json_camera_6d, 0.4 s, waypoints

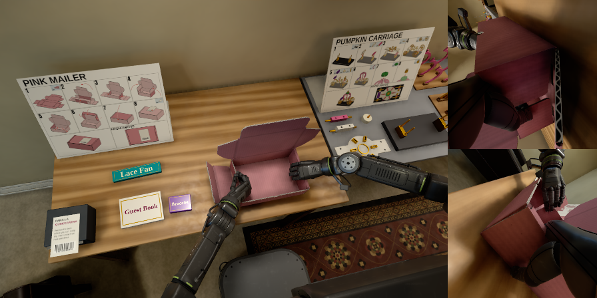R 269 101 979, -25 20 95, -96 11 -27, 10, tips 11 26 104, 17 48 103, 4 49 104, -10 50 102, -23 56 92. L 45 104 928, -23 -60 77, -97 17 -15, 0, tips 13 -35 103, 15 -45 105, 2 -45 105, -9 -35 95, -23 -41 92. Base. Camera 925, 6 -43 -90
{"right": {"position": [0.269, 0.101, 0.979], "rotation": [0.158, 0.973, -0.168, -0.956, 0.108, -0.273], "gripper": 0.010, "thumb": [0.011, 0.026, 0.104], "index": [0.017, 0.048, 0.103], "middle": [0.004, 0.049, 0.104], "ring": [-0.010, 0.050, 0.102], "little": [-0.023, 0.056, 0.092]}, "left": {"position": [0.045, 0.104, 0.928], "rotation": [0.045, 0.784, 0.619, -0.973, 0.175, -0.150], "gripper": 0.000, "thumb": [0.013, -0.035, 0.103], "index": [0.015, -0.045, 0.105], "middle": [0.002, -0.045, 0.105], "ring": [-0.009, -0.035, 0.095], "little": [-0.023, -0.041, 0.092]}, "base": [0.000, 0.000, 0.000]}

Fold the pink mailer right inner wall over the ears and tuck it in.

{"right": {"position": [0.269, 0.097, 0.973], "rotation": [0.163, 0.979, -0.124, -0.904, 0.097, -0.416], "gripper": 0.007, "thumb": [0.012, 0.029, 0.103], "index": [0.017, 0.046, 0.103], "middle": [0.004, 0.049, 0.104], "ring": [-0.010, 0.050, 0.102], "little": [-0.023, 0.055, 0.092]}, "left": {"position": [0.042, 0.105, 0.935], "rotation": [0.045, 0.786, 0.617, -0.972, 0.177, -0.155], "gripper": 0.000, "thumb": [0.016, -0.059, 0.091], "index": [0.016, -0.029, 0.098], "middle": [0.004, -0.038, 0.101], "ring": [-0.010, -0.043, 0.101], "little": [-0.023, -0.042, 0.092]}, "base": [0.000, 0.000, 0.000]}
